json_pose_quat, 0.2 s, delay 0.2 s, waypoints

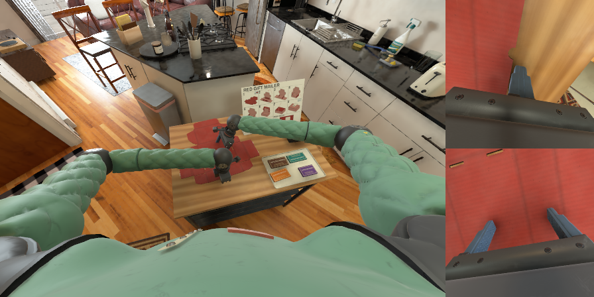R 677 -13 19, -11 40 -91, 96 28 0, 97. L 463 -21 23, -4 -1 -100, -96 -27 4, 0. Base. Head -3 54. Camera 137 -4 777, 57 -3 -82, -5 -100 0
{"right": {"position": [0.677, -0.013, 0.019], "rotation": [0.167, -0.588, -0.781, -0.127], "gripper": 0.097}, "left": {"position": [0.463, -0.021, 0.023], "rotation": [0.015, 0.797, -0.604, -0.011], "gripper": 0.000}, "base": [0.000, 0.000, 0.000], "head": [-0.045, 0.949]}

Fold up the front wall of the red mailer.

{"right": {"position": [0.676, -0.013, 0.007]}, "left": {"position": [0.463, -0.020, 0.024], "rotation": [0.015, 0.797, -0.603, -0.012]}, "head": [-0.043, 0.946]}
